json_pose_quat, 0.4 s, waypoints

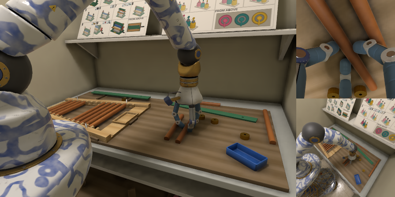R 479 -242 827, 0 0 -100, 87 49 0, 24, tips 0 -19 147, 18 10 147, -17 9 147. Base. Camera -128 -398 1147, 84 43 -32, 44 -90 -5
{"arm": {"position": [0.479, -0.242, 0.827], "rotation": [0.000, 0.503, 0.864, -0.001], "gripper": 0.024, "thumb": [0.000, -0.019, 0.147], "index": [0.018, 0.010, 0.147], "middle": [-0.017, 0.009, 0.147]}, "base": [0.000, 0.000, 0.000]}

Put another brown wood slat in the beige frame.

{"arm": {"position": [0.479, -0.242, 0.825], "gripper": 0.018, "thumb": [0.000, -0.017, 0.146], "index": [0.015, 0.009, 0.146], "middle": [-0.014, 0.008, 0.146]}}
